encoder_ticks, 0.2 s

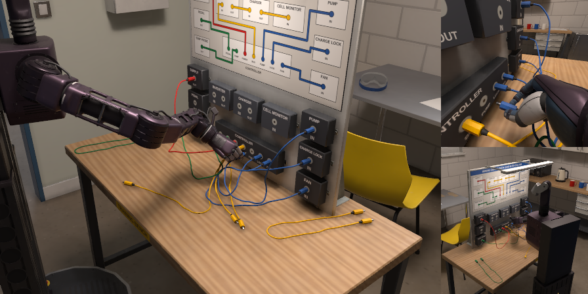R joints 64 33 -87 82 16 -78 153, 641 -188 901, 62 17 -77, 26 -97 0, 2, tips 14 30 104, 13 51 105, 6 38 53, -9 36 47, -19 35 43. Torso joints 712. Base. Camera 105 -1334 1568, 34 83 -45, 93 -38 0
2778,2418,1055,2978,2231,1158,3787,2,14,30,104,13,51,105,6,38,53,-9,36,47,-19,35,43,712,0,0,2048

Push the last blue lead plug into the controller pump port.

2795,2415,1016,3014,2241,1128,3825,0,14,40,101,15,41,101,6,37,53,-9,36,47,-18,35,43,712,0,0,2048
